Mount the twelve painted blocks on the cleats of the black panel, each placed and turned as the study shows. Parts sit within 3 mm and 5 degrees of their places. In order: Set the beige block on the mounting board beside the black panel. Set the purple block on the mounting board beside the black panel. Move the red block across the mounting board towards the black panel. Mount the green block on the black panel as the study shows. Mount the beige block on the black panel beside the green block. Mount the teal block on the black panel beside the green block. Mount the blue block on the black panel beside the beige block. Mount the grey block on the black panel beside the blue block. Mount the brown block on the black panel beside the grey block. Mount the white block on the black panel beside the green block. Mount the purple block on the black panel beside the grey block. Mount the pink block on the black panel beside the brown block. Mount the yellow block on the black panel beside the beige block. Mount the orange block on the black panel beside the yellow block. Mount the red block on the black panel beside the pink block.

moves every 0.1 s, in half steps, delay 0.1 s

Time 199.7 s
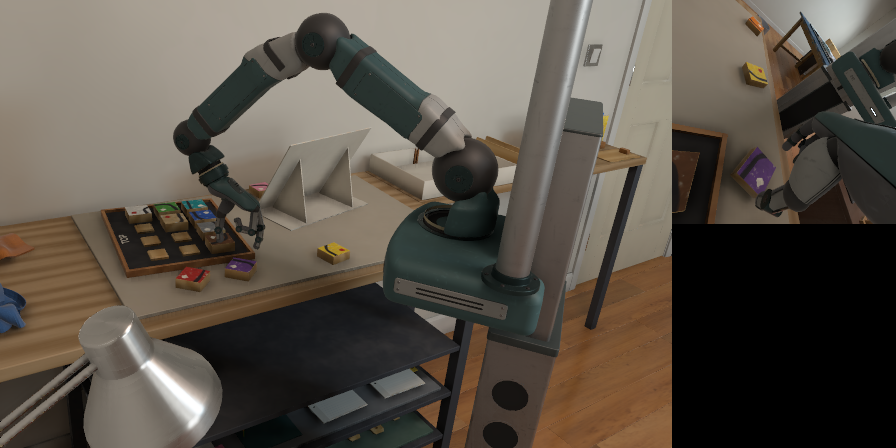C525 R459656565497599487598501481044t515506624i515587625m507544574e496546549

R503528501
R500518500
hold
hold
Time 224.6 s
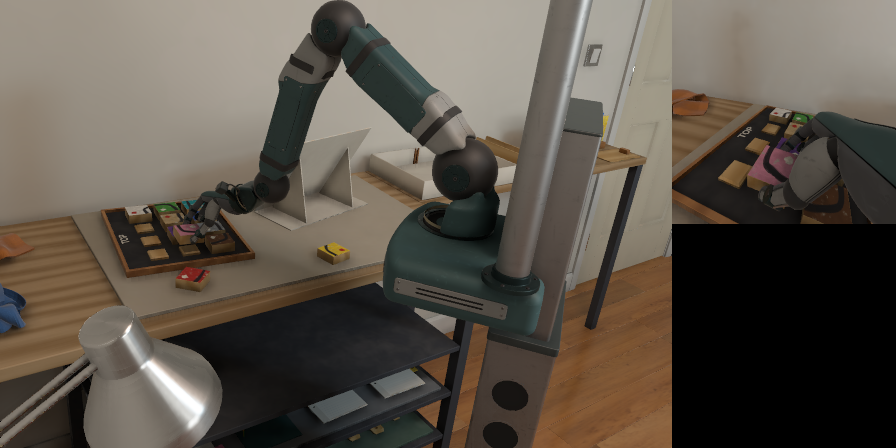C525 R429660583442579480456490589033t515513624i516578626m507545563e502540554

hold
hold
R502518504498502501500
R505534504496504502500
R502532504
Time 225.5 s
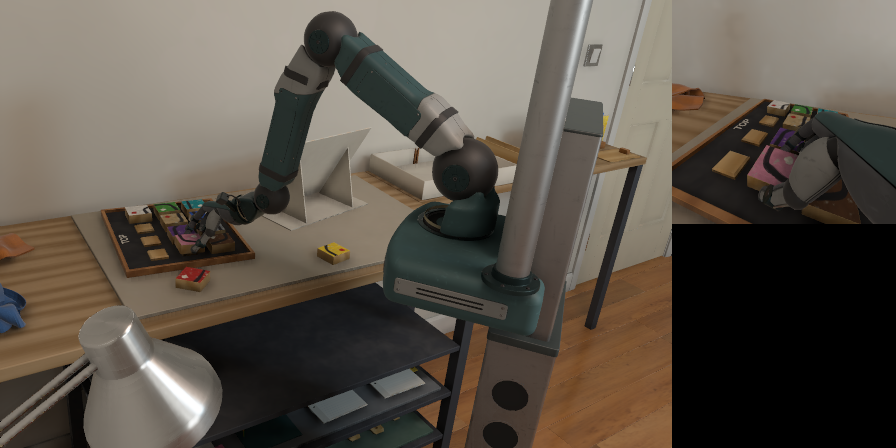C525 R430666584441578480458491590033t515513624i516578626m507545563e499546557

R500508500
hold
R500502500t500508500i500492499
R499502498t500503500i500497500
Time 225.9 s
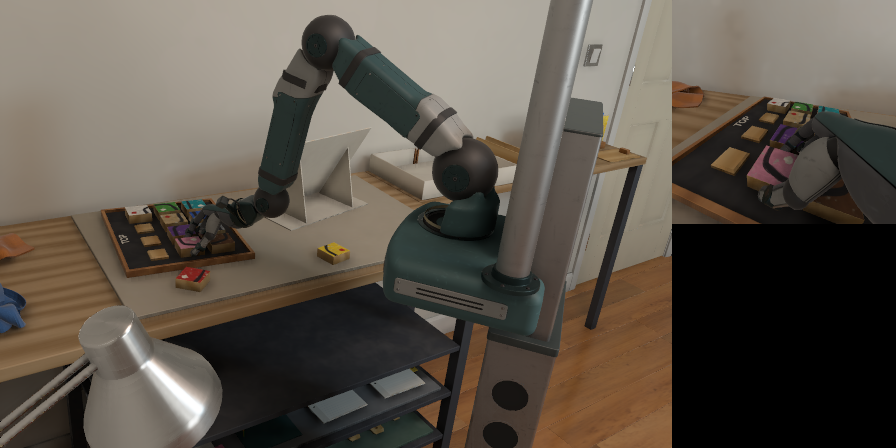C525 R430668584441578480458491590034t516513624i516578626m507545563e498547557

R501502497t500499500i500501500
Rt500497500i500503500
Rt500496500i500503500
hold
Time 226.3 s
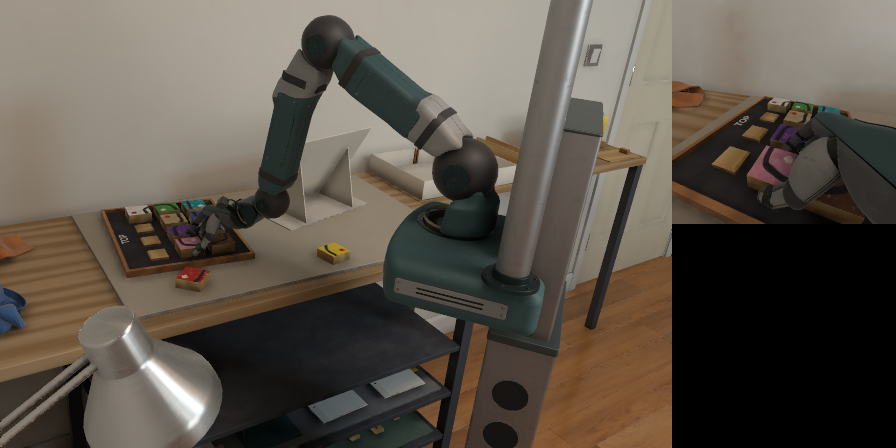C525 R430668583441578480457491590036t516511625i515580626m507545563e498547557

Rt500500499
Rt500501500
R500498500
R500486500
R502470499497500499500t500496500i500506500m500499502
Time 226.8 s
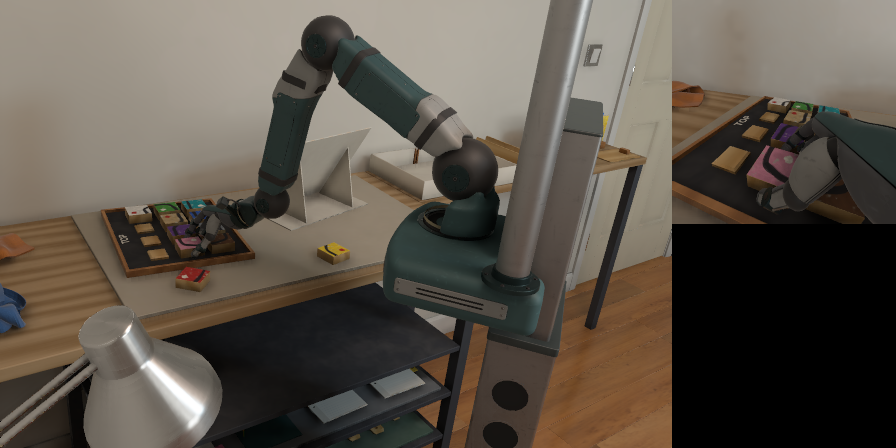C525 R430668583441578480457491590039t516510624i515582626m507545563e498547557

R513456499489506497500m500499506
R527450503478516494500t500497500m500498507
R548462508465528490500m500499507
R565484510451540486500m500500505
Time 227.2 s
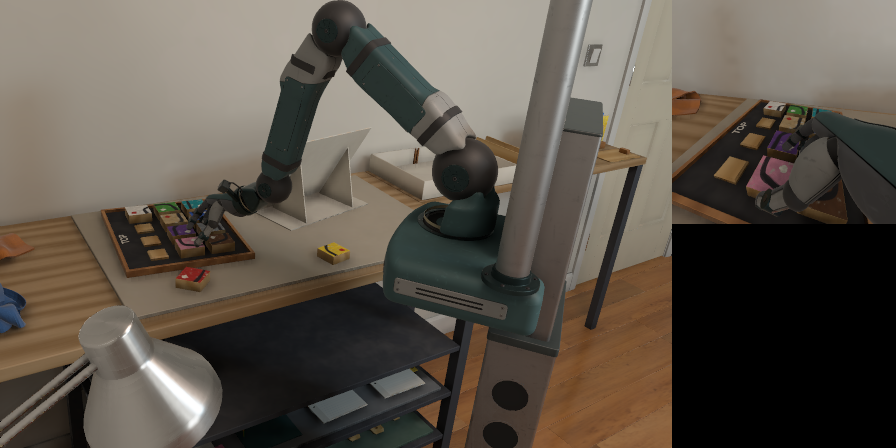C525 R433660583442578477463499593044t515506624i515587626m507543568e504539555

R575498511445550483500
R579500511444556478500m500501502
R581500510446560477500
R583502509451562477500
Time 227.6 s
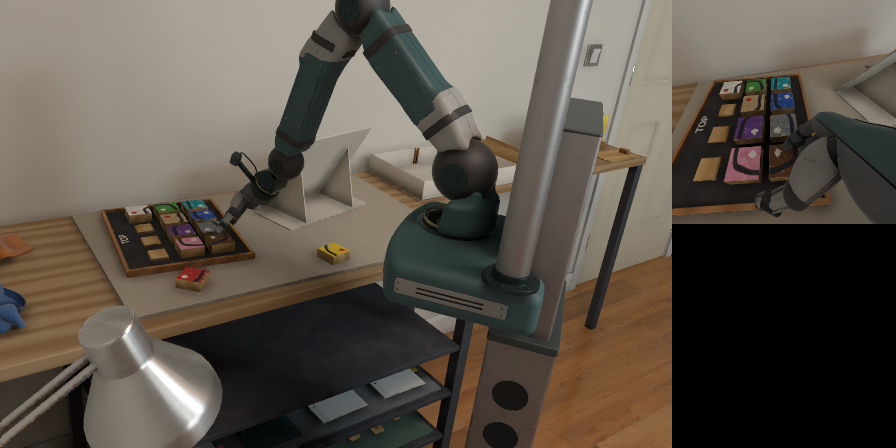C525 R446658585441575469493533594045t516506624i515588626m507543573e514529554

R584502511454564475500
R581500510458568473500
R581500510458568470500
R580500508464570467500
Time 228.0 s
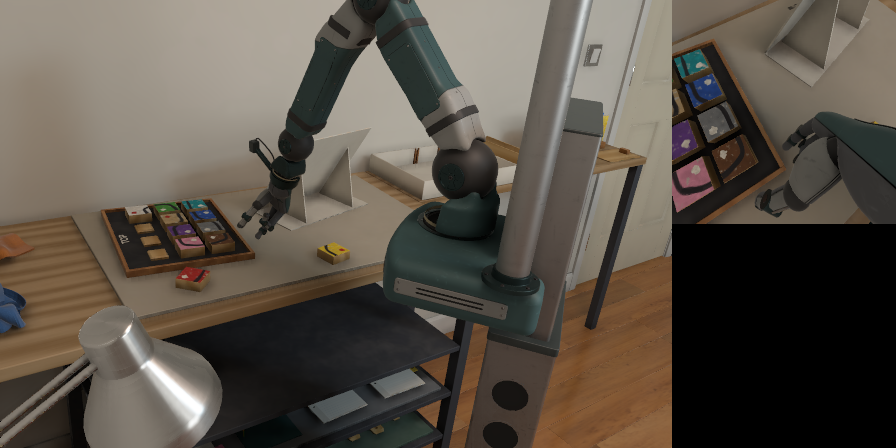C525 R465658586439574472547562563045t516506624i515588626m507544574e521525554

R578498509467570466500
R577498508471570464500
R576498506473572460500
R575500507474572457500
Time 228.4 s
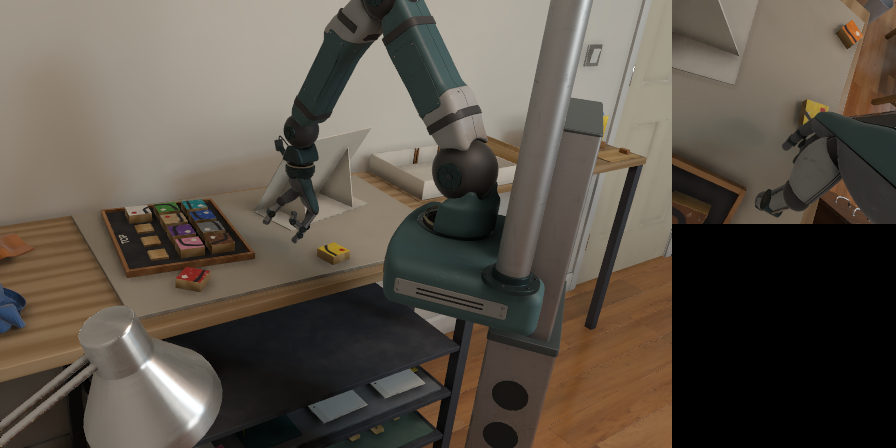C525 R483657589446583483582556513045t516506624i515588626m507544574e524524557

R572500506478570455500
R569500505480568452500
R566500504482564451500
R558502507486556453500
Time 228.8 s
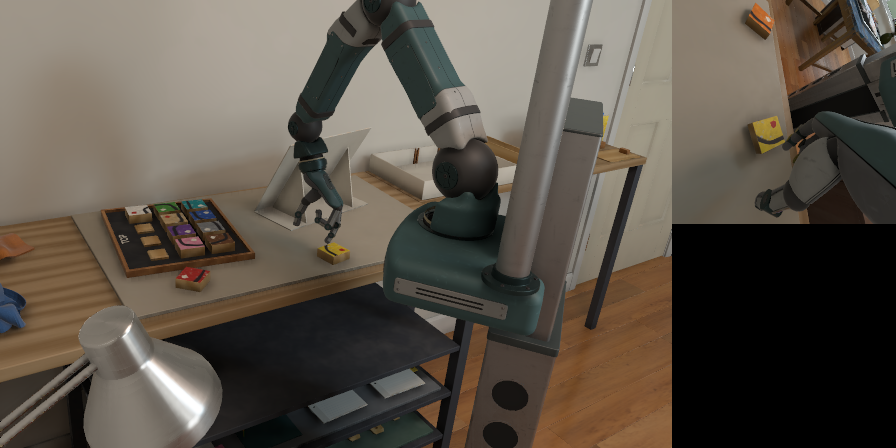C525 R500657591470595491588524459045t516506624i515588626m507544574e525528565

R541506505491540466500
R524508503495524478500
R511512499
R502516499
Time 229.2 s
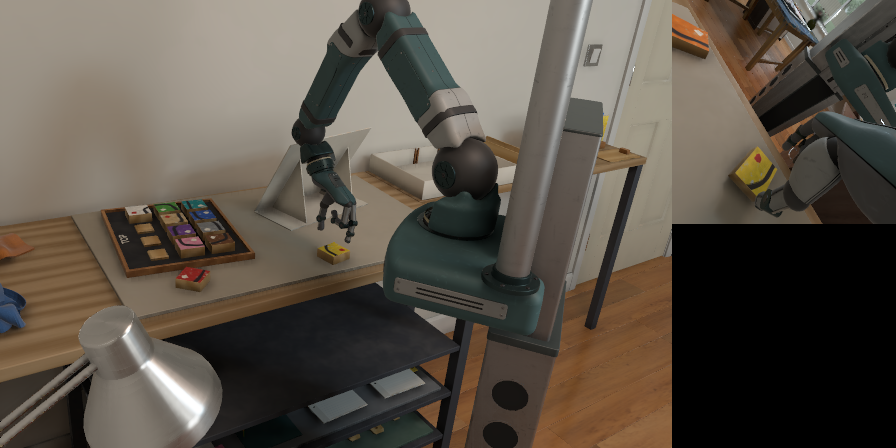C525 R511658592492599490574499432045t516506624i515588626m507544574e524534572

R499512498500500500500
hold
hold
R500500500
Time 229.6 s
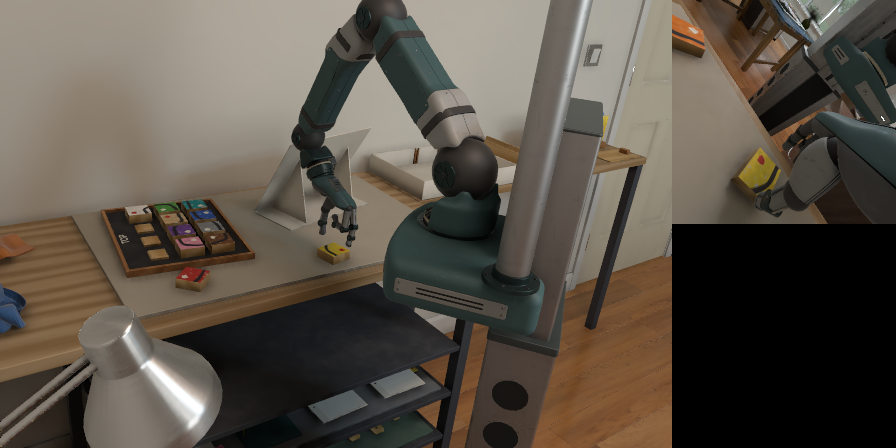C525 R511660592494599490573498432045t516506624i515588626m507544574e523536574

R500502500
R500514500
R498530501
R498536501
R500532500t500504500i500497500
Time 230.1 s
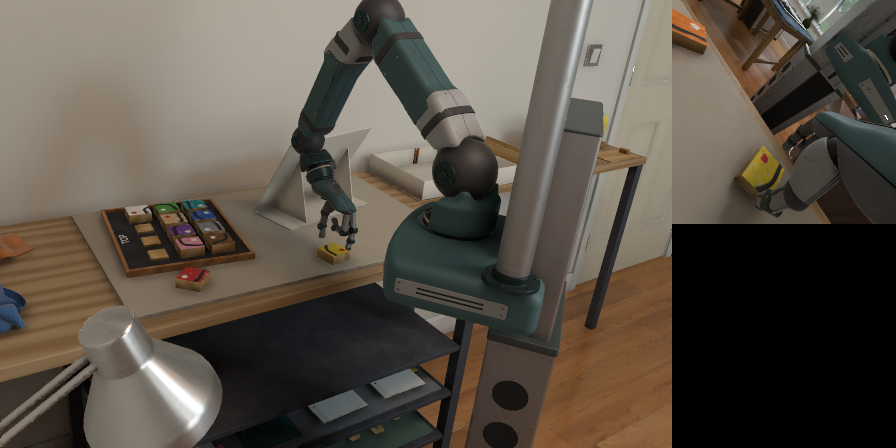C525 R511664592493599490573498432045t516506624i515588626m507544574e522538575

R500524500
R500516500t500504500
R500508500t500504500i500497500
hold
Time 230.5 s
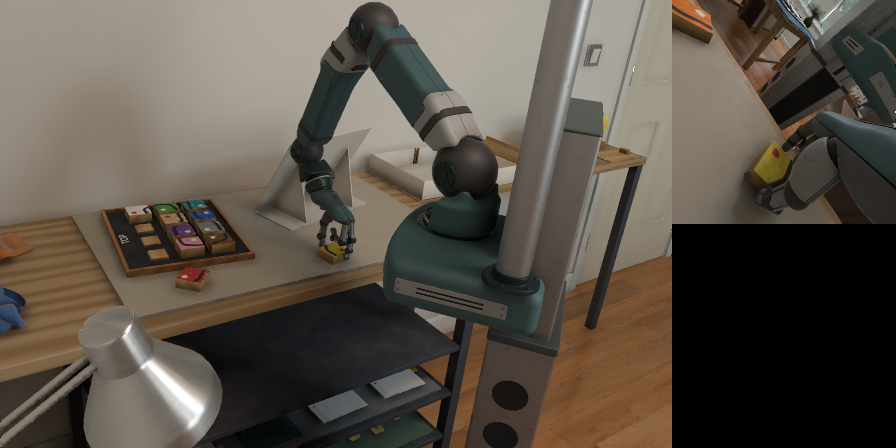C525 R511669592494599490573498432040t516509624i515585626m507544574e520542577

Rt500504500i500497500
R499500498i500497500
Rt500503500i500496500
R500500500t500499500i500500499
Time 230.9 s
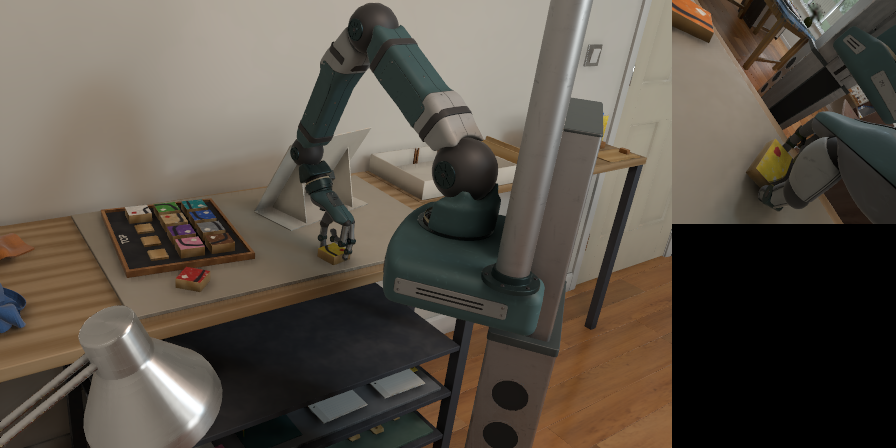C525 R511670592494599490573498432035t516513624i515582626m507544574e520542577

Rt500503500i500498500
Rt500507499i500494499m500500497
Rt500511499i500490499
R500498500t500509499i501491499m500500497
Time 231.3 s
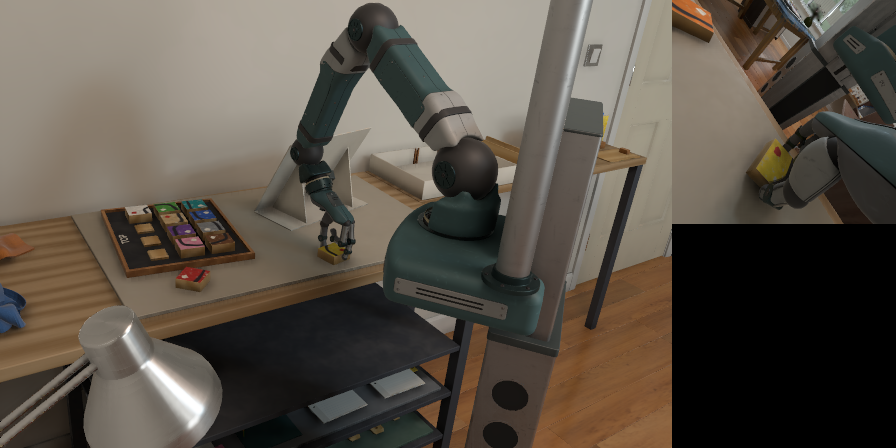C525 R511670592493599490573498432033t515514624i515581625m507544572e520542577

R499484498t500511499i501489499m500500497
R497470499499496503500m500500497
R487466498499482514500m500500497
R477468495498466526500t501511499m500500497
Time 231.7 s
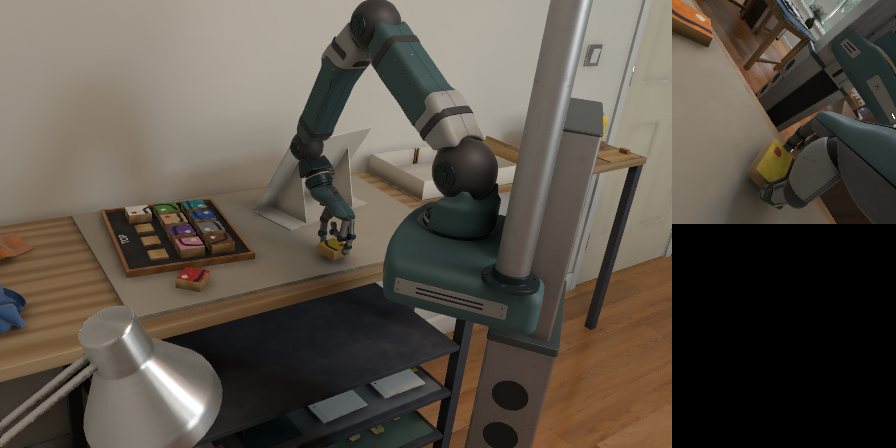C525 R510666592492599489575499434032t515515624i515580625m507544569e521540576

R467480493498450538500
R460494497500438546500m500500497
R457500501501432547500
R458502503504430544500
